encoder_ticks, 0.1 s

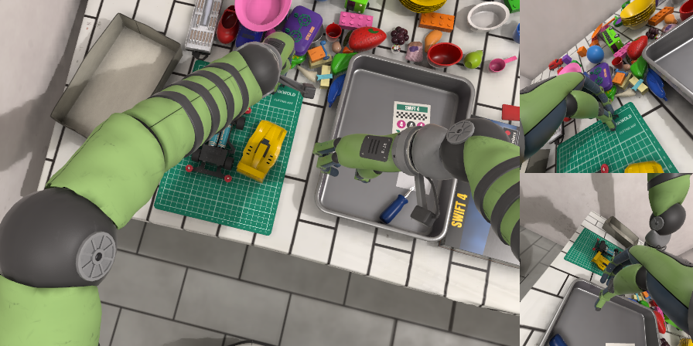R joints -15 52 -7 87 35 39 -102, 661 -14 669, 1 0 -100, 10 99 0, 36, tips 15 16 147, 23 66 144, 6 67 144. L joints 0 67 5 67 -62 22 45, 826 148 568, -7 0 -100, -100 6 7, 13, tips 15 -28 146, 23 -56 144, 6 -56 144. Torso joints 267. Camera 454 86 1480, 21 5 -98, 24 -97 0
1882,2641,1969,3043,2450,2488,889,36,15,16,147,23,66,144,6,67,144,2050,2813,2106,2814,1338,2303,2565,13,15,-28,146,23,-56,144,6,-56,144,267

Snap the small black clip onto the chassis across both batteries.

1882,2641,1969,3042,2450,2488,889,36,15,16,147,23,66,144,6,67,144,2049,2815,2104,2814,1337,2302,2568,13,15,-28,146,23,-55,144,6,-55,144,267
